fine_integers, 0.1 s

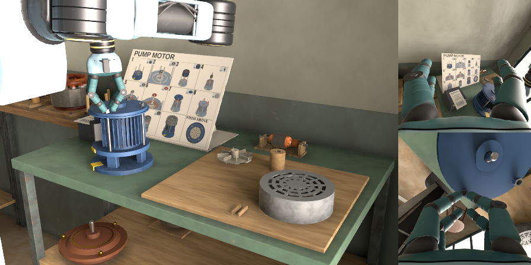R 323 -21 194, 0 0 -100, 77 -64 0, 7, tips 19 -12 131, 19 11 131, -19 12 131, -19 -11 131. L 412 367 404, 80 -60 -7, -55 -77 31, 112, tips 19 66 131, 19 -66 131, -19 -66 131, -19 66 131. Base. Camera -441 -784 472, 80 51 -32, 54 -84 -1
32291,-2137,19437,28381,13406,64,681,1897,-1181,13124,1857,1120,13133,-1857,1154,13127,-1857,-1145,13128,41169,36666,40369,19002,-3116,15887,11170,1857,6612,13103,1857,-6615,13100,-1857,-6615,13101,-1857,6615,13100,0,0,0

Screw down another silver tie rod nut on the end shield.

33302,-2532,19496,22953,21430,53,723,1901,-1198,13131,1857,1070,13073,-1857,1183,13137,-1857,-1173,13138,41170,36670,40360,19019,-3130,15889,11170,1857,6612,13103,1857,-6616,13100,-1857,-6616,13100,-1857,6616,13100,-6,10,2
